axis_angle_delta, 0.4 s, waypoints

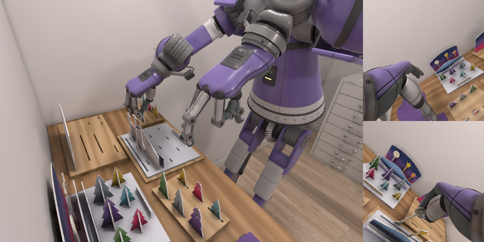R 477 -124 1012, 10 -21 -97, 100 1 10, 0, tips 15 39 124, 24 51 125, 7 53 125, -10 42 56. L 462 202 1136, 0 0 -100, -100 0 0, 96, tips 15 12 123, 23 -106 124, 6 -106 125, -10 -41 66. Base. Camera 688 436 1337, -47 -71 -52, -84 54 3

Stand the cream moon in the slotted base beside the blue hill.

right position: -1.1 1.9 -1.5; rotation: 0.65 0.29 0.70 0.6; thumb: 0.2 1.4 -0.5; index: -0.2 -0.6 -0.2; middle: -0.1 -0.5 -0.3; ring: 0.0 0.0 0.1
left position: 0.0 0.0 0.0; thumb: 0.0 0.0 0.0; index: -0.1 0.0 0.0; middle: 0.0 0.0 0.0; ring: 0.0 0.0 0.0
base: 0.0 0.0 0.0
